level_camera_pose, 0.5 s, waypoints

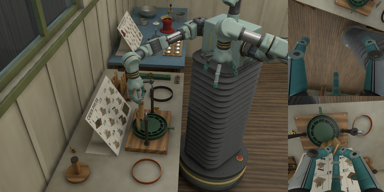R -46 926 1199, 16 98 -13, -67 1 -74, 2, tips 0 -13 146, 2 4 143, -8 5 145. L 334 714 1109, 0 100 0, -62 0 79, 142, tips 0 82 147, 71 -41 147, -71 -41 147. Base. Camera 1926, -1 60 80, 100 2 0
R489731550516598487433501426002t500500500i500500500m500500500 L583679527500600500438500579142t500500500i500500500m500500500 B500500500

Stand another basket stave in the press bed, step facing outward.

R488753550516598487431502427004t499517491i487489489m519488486
